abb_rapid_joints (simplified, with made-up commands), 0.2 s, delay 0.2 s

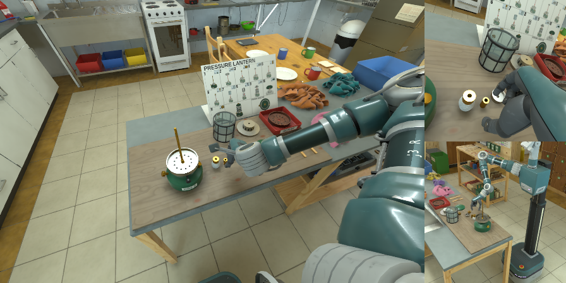R joints 112 60 -146 131 -160 62 -46, 473 -218 97, 20 19 -96, 87 -49 9, 27, tips 15 17 124, 15 75 126, 6 43 74, -10 40 66, -21 39 60. Torso joints 708. Base. Head -20 48. Camera 127 -31 627, 63 -23 -74, -34 -94 0
MoveAbsJ [111.9,60.1,-146.3,131.3,-160.1,61.8,-46.1], v10, fine, tool0;
g_MoveTo 26.7;
Set_thumb [14.9,17.5,124.3];
Set_index [15.1,75.2,125.5];
Set_middle [6.2,43.3,74.2];
Set_ring [-9.6,40.0,65.9];
Set_little [-20.9,38.7,59.9];
Set_torso [707.5];
Set_base [0.0,0.0,0.0];
Set_head [-19.9,47.9];

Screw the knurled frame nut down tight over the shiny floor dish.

MoveAbsJ [103.3,80.0,-138.8,115.3,-157.2,27.9,-71.4], v400, fine, tool0;
g_MoveTo 24.8;
Set_thumb [14.9,18.8,124.3];
Set_index [15.1,74.0,125.5];
Set_middle [6.2,44.3,74.2];
Set_ring [-9.7,40.1,65.8];
Set_little [-20.9,38.7,58.9];
